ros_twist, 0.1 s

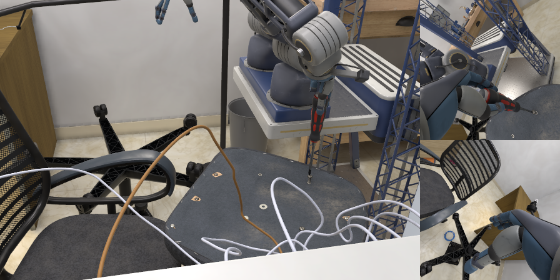R 521 7 951, 0 0 -100, 100 0 0, 81, tips 13 -10 103, 18 89 104, 3 90 105, -11 90 102. L 256 428 867, -3 -4 -100, 50 87 -5, 21, tips 13 -20 104, 19 -52 105, 6 -55 105, -8 -36 47. Camera 650 1224 1289, -16 -84 -51, -98 18 1

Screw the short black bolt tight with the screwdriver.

right_twist: {linear: {x: 0.000, y: 0.005, z: 0.000}, angular: {x: 0.00, y: 0.00, z: 0.00}}
right_gripper: {position: 0.081}
right_thumb: {thumb_x: 0.000, thumb_y: 0.000, thumb_z: 0.000}
right_index: {index_x: 0.000, index_y: 0.000, index_z: 0.000}
right_middle: {middle_x: 0.000, middle_y: 0.000, middle_z: 0.000}
right_ring: {ring_x: 0.000, ring_y: 0.000, ring_z: 0.000}
left_twist: {linear: {x: -0.002, y: -0.006, z: 0.022}, angular: {x: 0.00, y: 0.00, z: 0.00}}
left_gripper: {position: 0.005}
left_thumb: {thumb_x: 0.000, thumb_y: 0.000, thumb_z: 0.000}
left_index: {index_x: 0.000, index_y: 0.000, index_z: 0.000}
left_middle: {middle_x: 0.001, middle_y: 0.009, middle_z: -0.010}
left_ring: {ring_x: 0.000, ring_y: 0.000, ring_z: 0.000}
